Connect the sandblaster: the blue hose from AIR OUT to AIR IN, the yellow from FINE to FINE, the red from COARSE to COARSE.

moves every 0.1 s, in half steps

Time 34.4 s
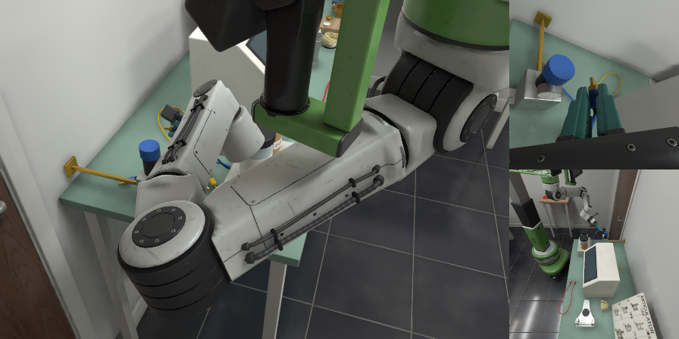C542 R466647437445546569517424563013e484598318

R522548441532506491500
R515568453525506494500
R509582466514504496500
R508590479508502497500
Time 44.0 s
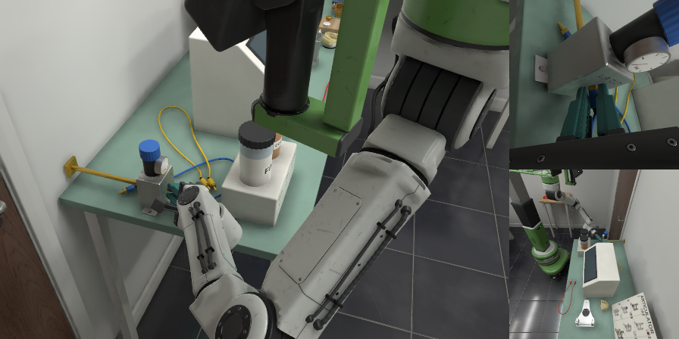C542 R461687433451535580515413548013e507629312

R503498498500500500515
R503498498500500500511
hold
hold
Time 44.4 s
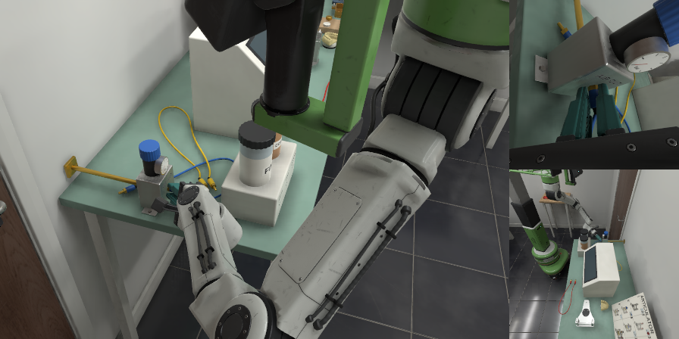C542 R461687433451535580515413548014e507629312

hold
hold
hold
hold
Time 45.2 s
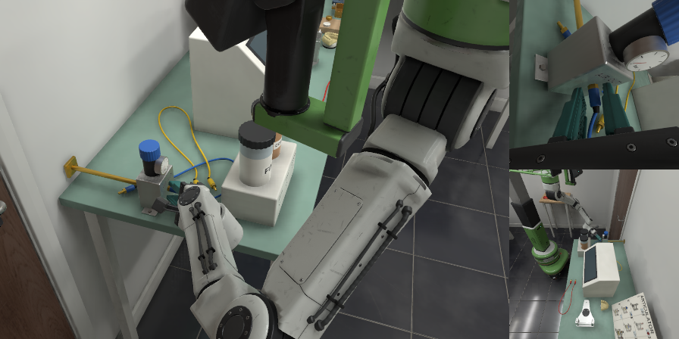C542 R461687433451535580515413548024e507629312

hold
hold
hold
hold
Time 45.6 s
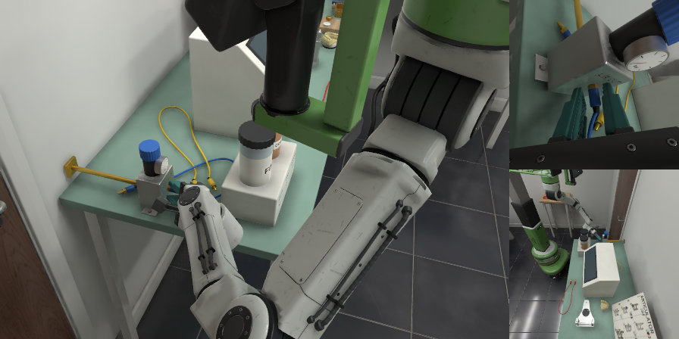C542 R461687433451535580515413548024e507629312

hold
hold
hold
hold
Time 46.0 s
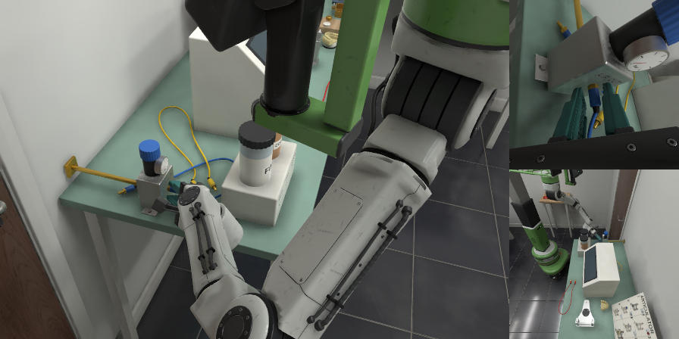C542 R461687433451535580515413548024e507629312

hold
hold
hold
hold
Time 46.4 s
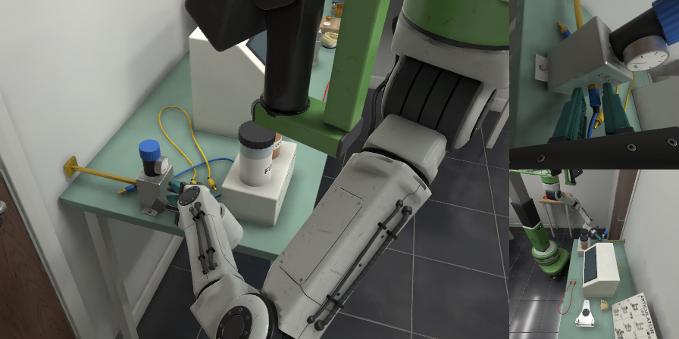C542 R461687433451535580515413548024e507629312

R507488477
R513472454
R519446443498498501500
R521424451497498502504
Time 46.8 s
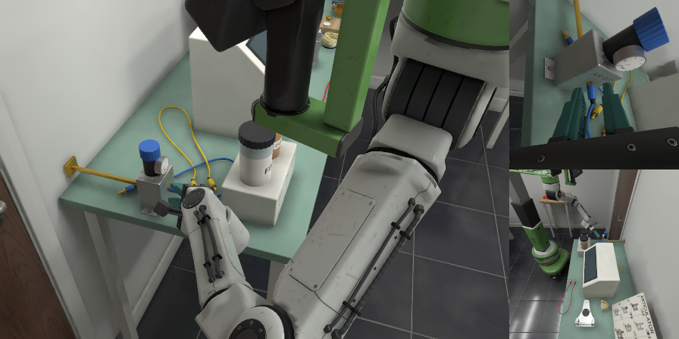C542 R464679424450536579515414549024e510624304

R516404473492498503500
R510394496489496502500e456416487
R510394515483494503500
R510402524476492503500
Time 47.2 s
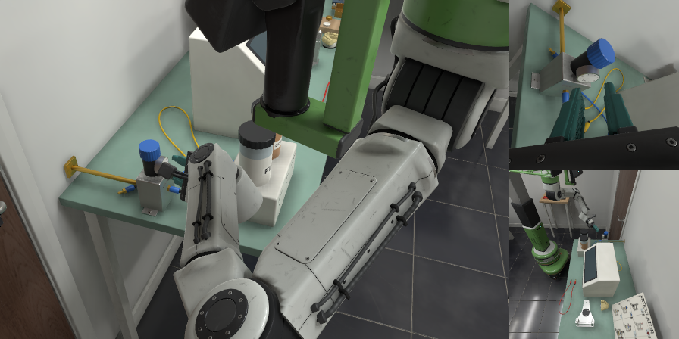C542 R467657423446542573515420558028e502606300

R511422529470488505500
R510444531465486505500
R509460532463488505500
R507470533463488505500e427474610
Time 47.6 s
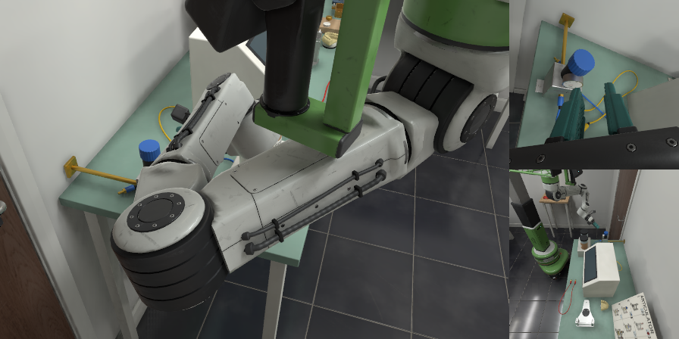C542 R469645430439557555511438577028e484591317

R507478533463486505500e437490618
R507482533463486505500
R506482532463486505500
R506480532463486505500
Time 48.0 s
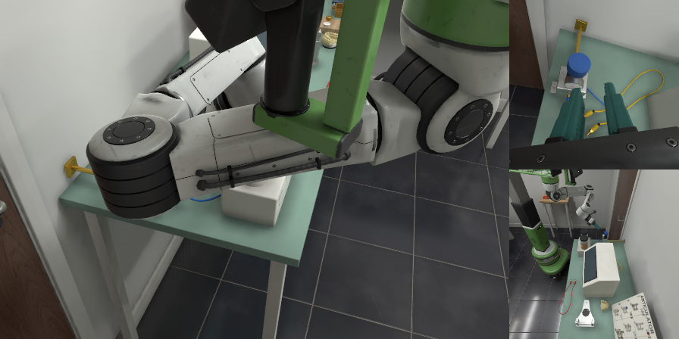C542 R470641436433567532505461592028e472587342

R507480533464486504500
R509480532464486504500e484458628
R509480530463486505500e492442630
R508480528465486505500
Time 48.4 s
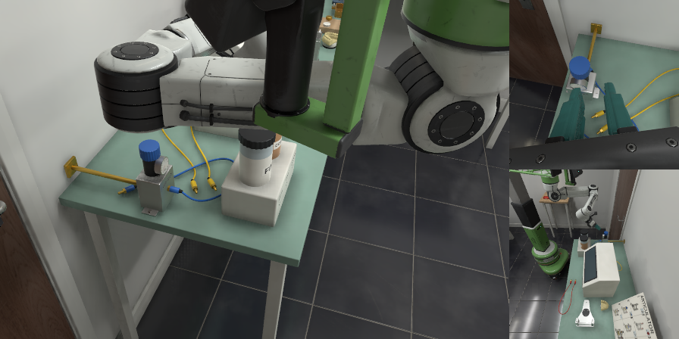C542 R472637443429570506496487599028e468578369

R508482524472488504500e512442601
R506486517478492502500e514438574
R502490511e510462539
R499498503497498499500e504492514
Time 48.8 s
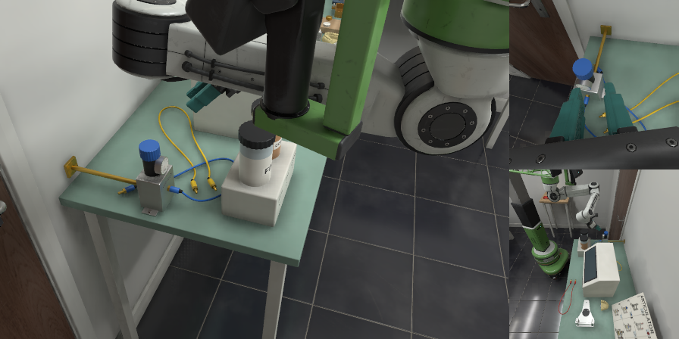C542 R473635446428569494491500600028e470568385

hold
R502500499
R501504502500500500496
R495512510501492497500e504494514
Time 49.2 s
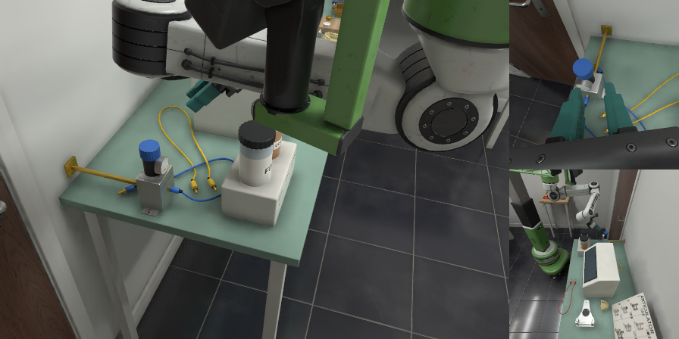C542 R473635446429570493490500600028e470568385

R488526522501484494500e510492534
R482540535500478493506e514498553
R479554542502472492500e515518557
R477572543504470491500e513546551
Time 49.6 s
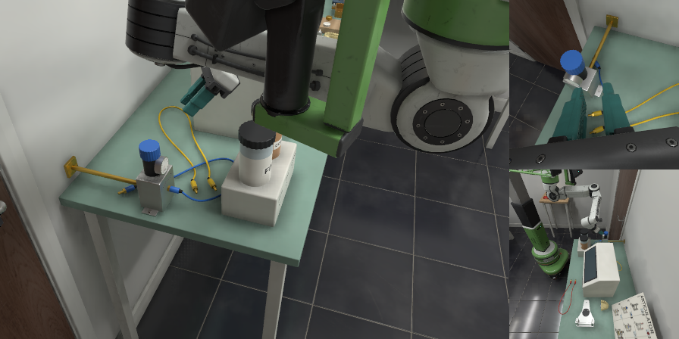C542 R469645454435573481472500596024e472569395

R477584538504472491500
R481592531504476491500
R487598520503482493500
R489596512502486496500
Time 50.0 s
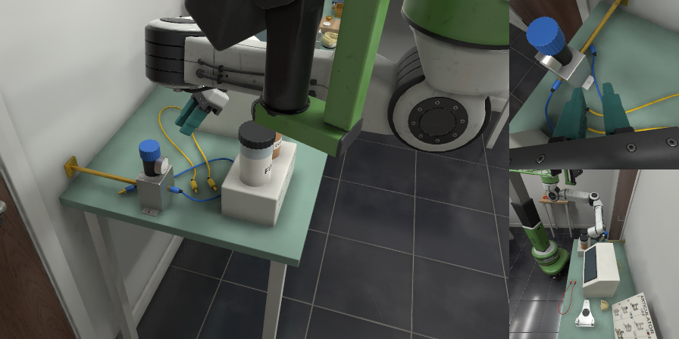C542 R465665460443577472456500590024e475584403

R490592506502490496500
R493576504502492496500e514546515
R495554503502494499500
R498528504
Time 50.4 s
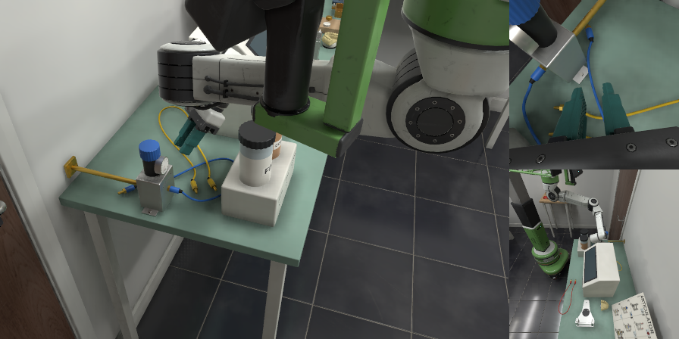C542 R463680461446578469451500587024e478594407

R500510500502500499500
hold
hold
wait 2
R499498498
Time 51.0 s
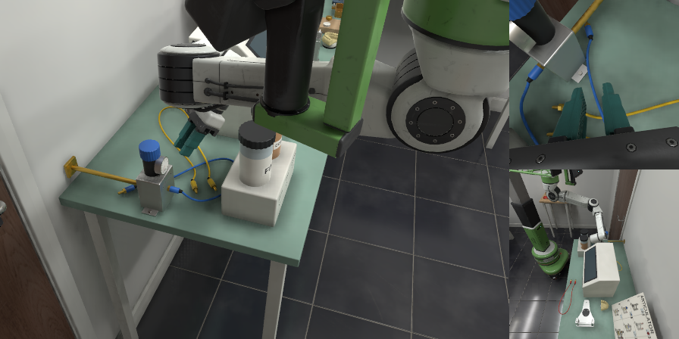C542 R463680461446579470451500587024e478595406

hold
R500498500
hold
hold
R498518497500498500500
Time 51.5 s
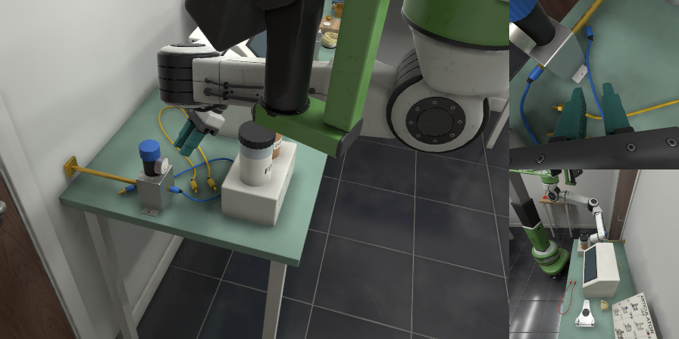C542 R463680461446579470451500587024e478595406

R495540492
R494552490500498500500
R494552490
R493544493
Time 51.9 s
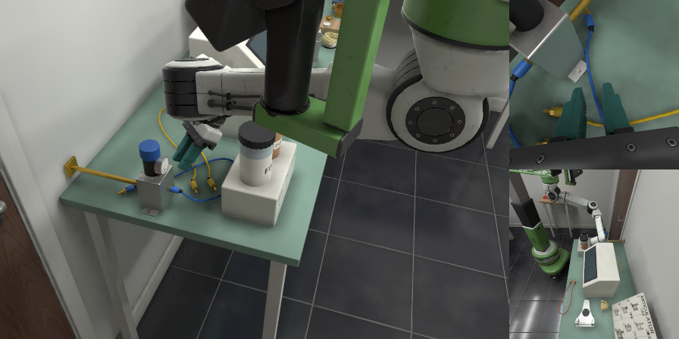C542 R461691458447579469450500587024e480601406

R491534494
R490528495
R491526494
R495514496
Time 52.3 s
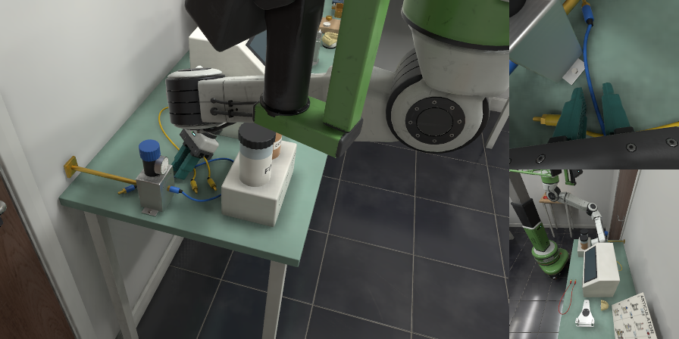C542 R459697457447579469450500587024e481606406

R499504498
hold
R500500500500498500476
hold
R502500499500500500500
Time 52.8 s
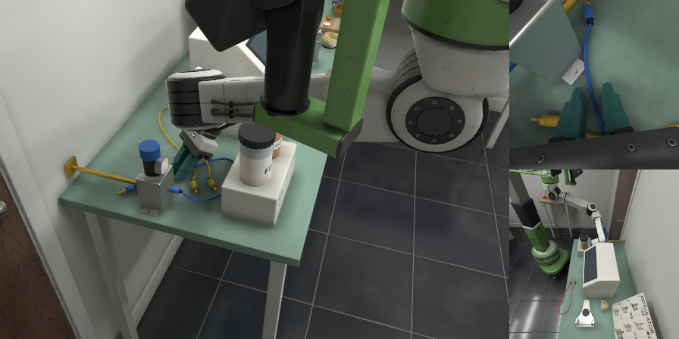C542 R459697457447579469449500586024e481606406

hold
R500498500
hold
hold
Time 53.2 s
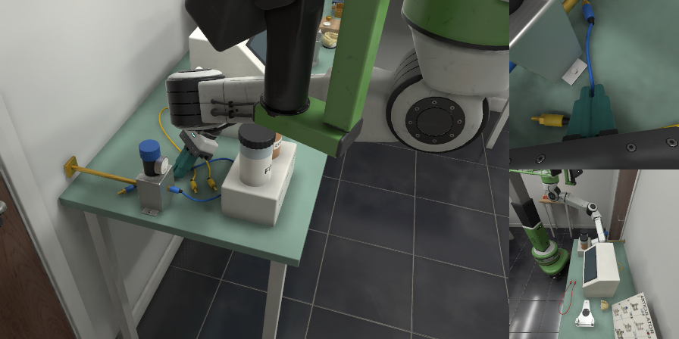C542 R459697457447579469450500586004e481606406

hold
hold
hold
hold
R497492507500506500500
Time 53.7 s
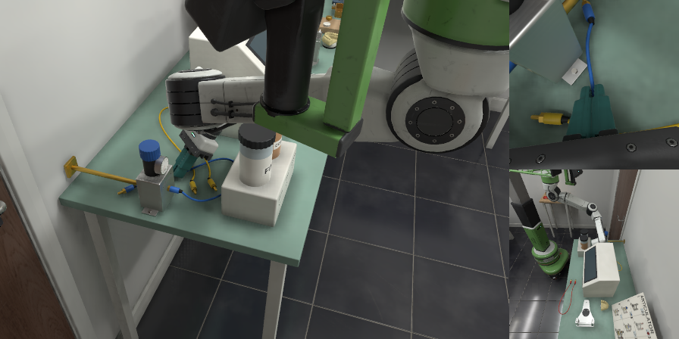C542 R459697457447579469450500586004e481606406

R493488516500516500500
R487488527499524503500e498480508
R485494536499532503500e499482510
R482496539501536502500e498486508
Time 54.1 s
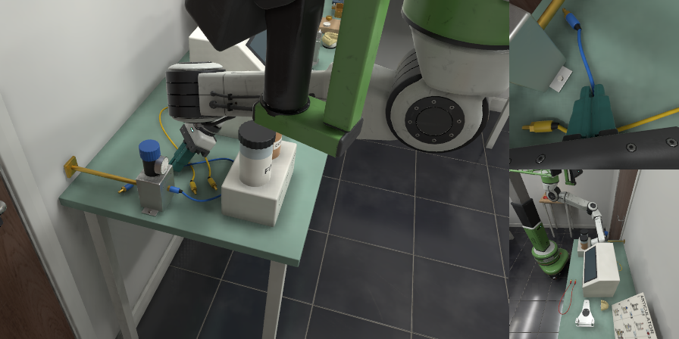C542 R457695463442578478464500593004e481603407

R482500539500536500500
R482498539500536500500
R485498540500534500500
R489502531501528502500
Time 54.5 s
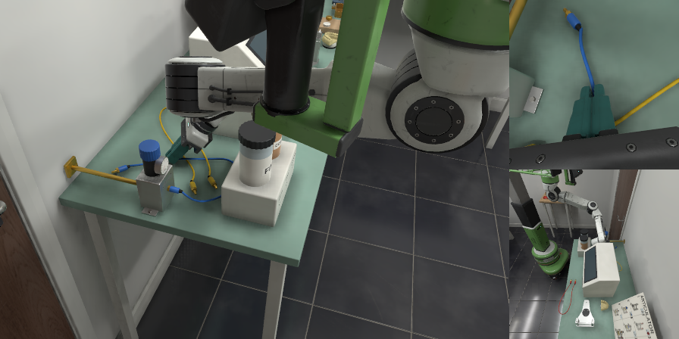C542 R453695471438578494490500599004e480601408

R492506521501520502524
R497504511500512500500
R498500504
hold
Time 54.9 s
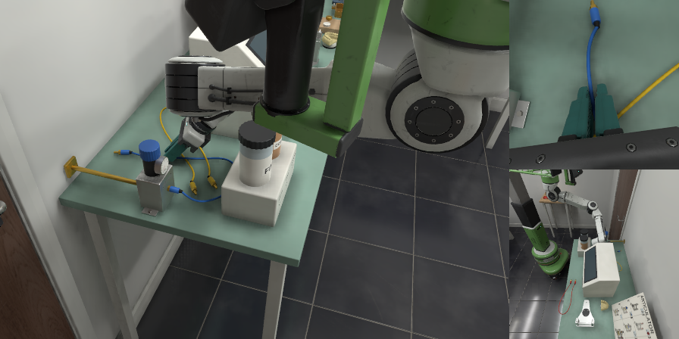C542 R452696474437578500500500600015e480601408

hold
hold
R502496499
R500478500
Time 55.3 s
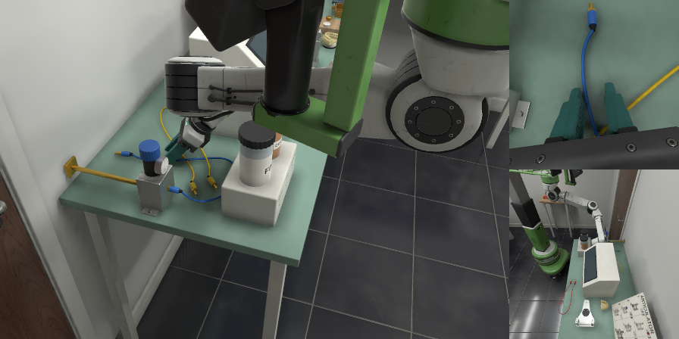C542 R452696474437578500500500600028e480601407

R497456499499498503500
R487436499500492507500
R476426496499486513500e495456510
R465428494497482518500
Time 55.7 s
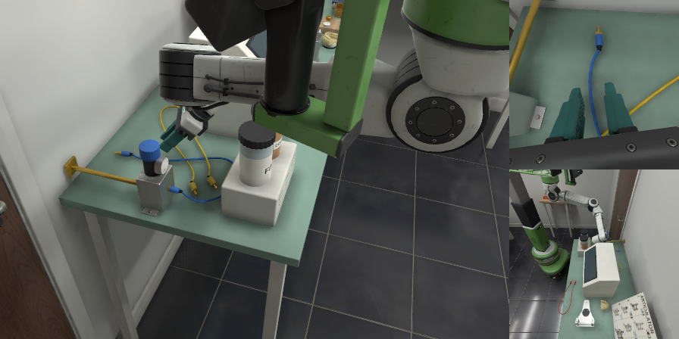C542 R449684473433574496495500600028e478594407

R462440493497480521500
R466456495498482520500
R476468496500486514500
R489482497
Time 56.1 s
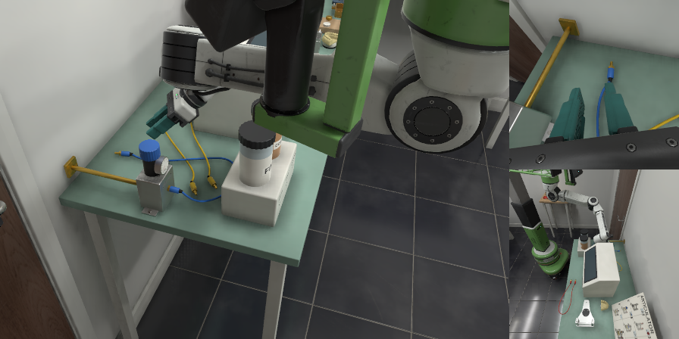C542 R442674472425565486482500598028e480590411

hold
hold
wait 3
R500502500
hold
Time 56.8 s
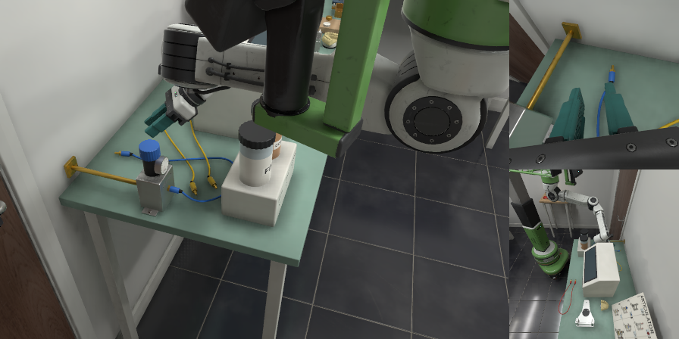C542 R442673472425565486481500598028e480589411

hold
hold
R485516502499506503500
R467534507500512507500
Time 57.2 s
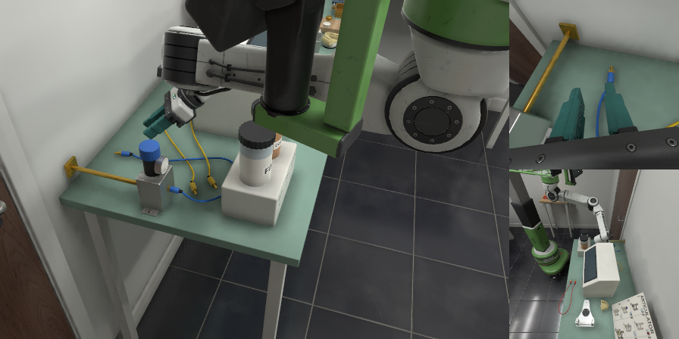C542 R440676473424564488484500599028e480590411

R455548512500516507500
R450550515500520507500
R450552515501522509500
R450550515501522509500e514534510
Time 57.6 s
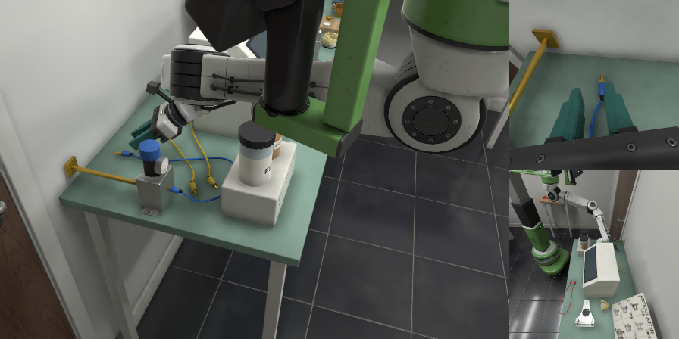C542 R429687475419559498498500600028e482598412

R459546514500518507500
R467540511499514506500
R475534506
R485526502501504502500
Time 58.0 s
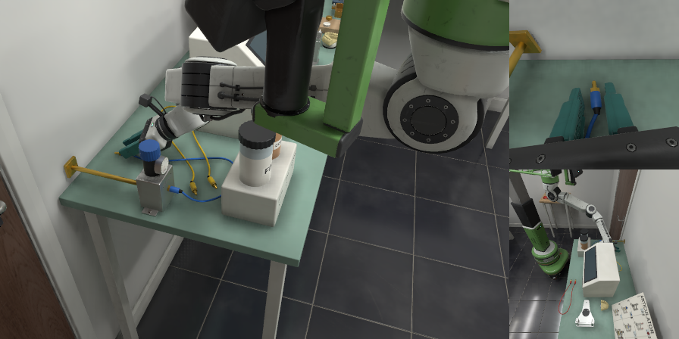C542 R422695477417556504506501600028e486605414

R494516502
hold
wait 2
R500498500500500500472
hold
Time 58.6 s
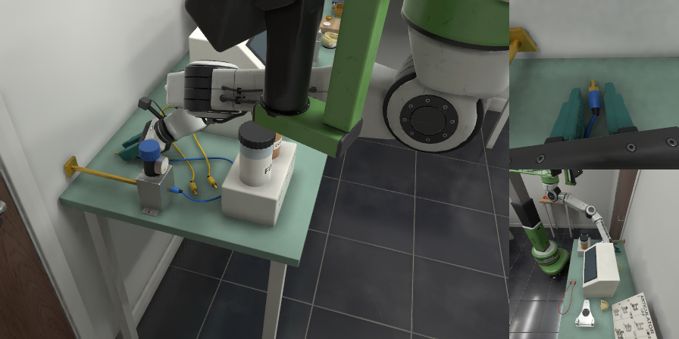C542 R422696477417556505506500600028e487607415

hold
hold
hold
hold
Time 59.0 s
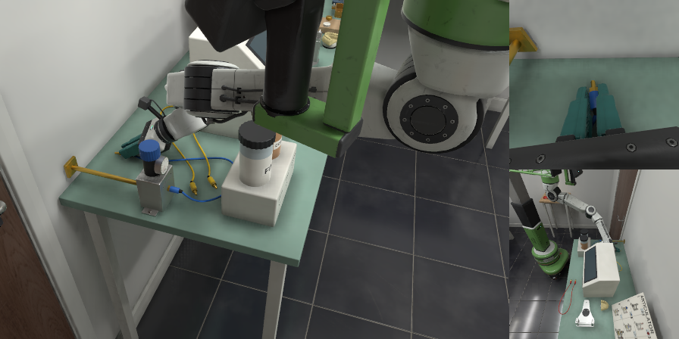C542 R422696477417556505506500600013e487607415

R503490498
R506472498
R511454498
R513440499
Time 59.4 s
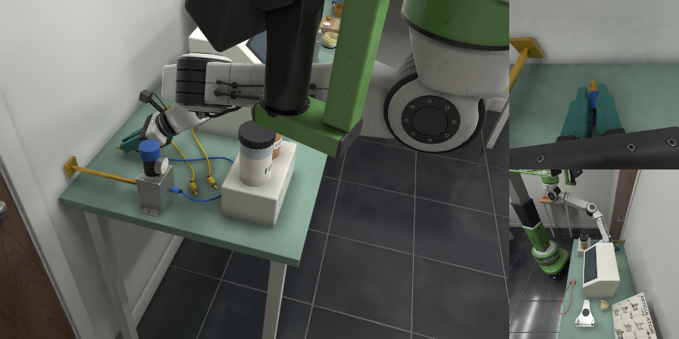C542 R424690477417556505507500600012e484603413

R513438499
R512448500
R507466500
hold
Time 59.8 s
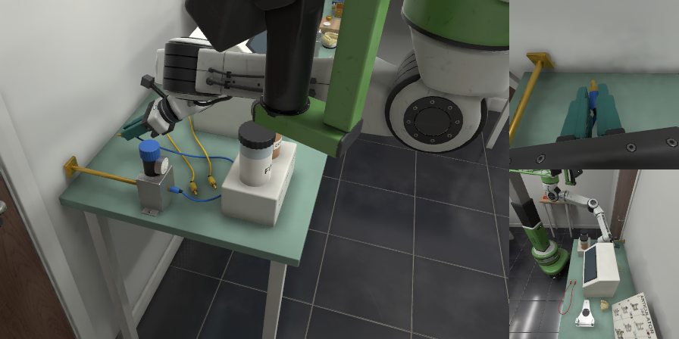C542 R426680477417556505506500600012e480595410

R500496500
hold
hold
hold
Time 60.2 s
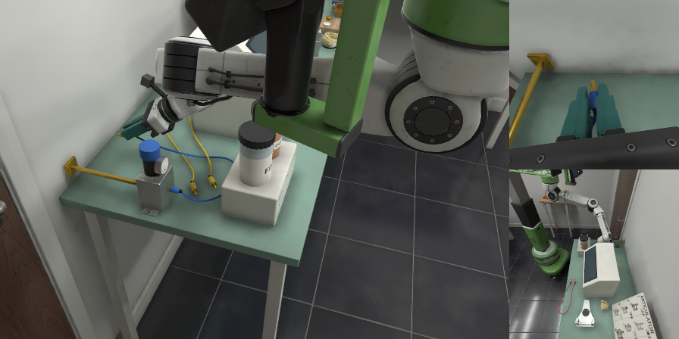C542 R426680477417556505506500600012e480594410

hold
hold
hold
hold
hold
